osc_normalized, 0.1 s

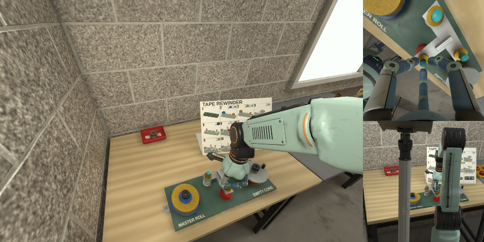R 364 -2 94, -1 0 -100, 54 -84 0, 22, tips 0 -19 146, 16 10 147, -16 9 146. Base. Camera 65 205 619, 81 -5 -58, -6 -100 0

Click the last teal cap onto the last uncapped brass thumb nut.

[0.004, 0.002, 0.022, 0.000, 0.000, 0.000, 0.68, 0.000, 0.000, 0.000, 0.000, 0.000, 0.000, 0.001, 0.006, 0.000, 0.000, 0.000, 0.000]
